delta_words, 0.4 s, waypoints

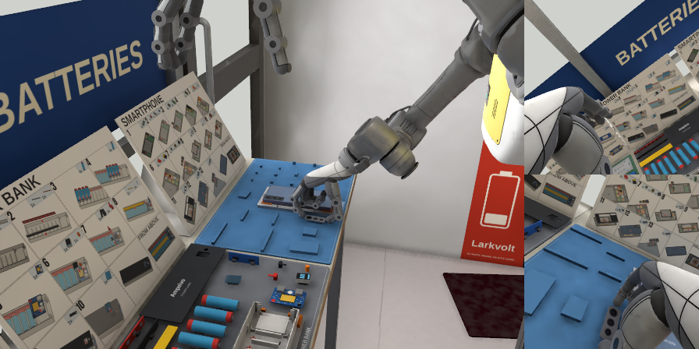R 118 591 997, -7 99 -15, -92 -1 38, 31, tips 14 18 123, 16 83 124, 6 47 80, -11 44 72. L -37 118 542, 0 100 0, 96 0 -27, 104, tips 9 10 133, 25 -112 135, 6 -113 135, -11 -113 131. Base. Camera 1464, 0 43 90, 100 1 0

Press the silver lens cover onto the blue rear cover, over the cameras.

R left 1 close 5t501501499i501495499m500500500r500500500 L right 0 B500500500
